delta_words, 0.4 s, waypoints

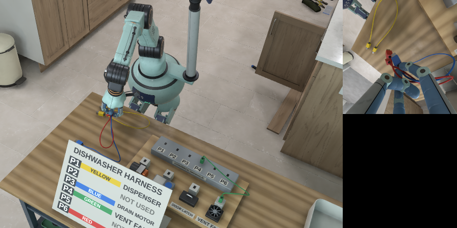R -149 1148 1076, -13 98 14, -21 11 -97, 13, tips 0 28 102, 10 0 146, -4 -2 144. Base. Camera 1333, 6 72 69, 100 -9 0

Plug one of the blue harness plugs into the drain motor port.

R left 48 down 36 away 26 tipaway 13 ccw 29 tipleft 5 close 1t500500500i488499495m516497490 B500500500
